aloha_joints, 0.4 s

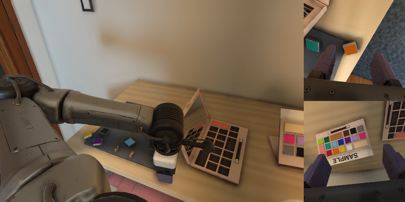R joints 111 22 -92 91 -70 96 -110, 515 -51 1088, 0 0 -100, 0 100 0, 94. L joints 93 72 -108 143 -110 79 -7, 337 293 850, 13 2 -99, -98 -17 -13, 63. Torso joints 469. Base. Camera 11 182 1290, 76 36 -54, 41 -91 -3
[1.619, 1.258, -1.889, 2.489, -1.916, 1.375, -0.128, 0.67, 1.940, 0.379, -1.598, 1.581, -1.225, 1.674, -1.926, 1.00, 0.469, 0.000, 0.000, 0.000]

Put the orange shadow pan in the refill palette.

[1.553, 1.272, -1.873, 2.508, -2.045, 1.441, 0.322, 0.67, 1.940, 0.378, -1.599, 1.581, -1.226, 1.675, -1.925, 1.00, 0.470, 0.000, 0.000, 0.000]
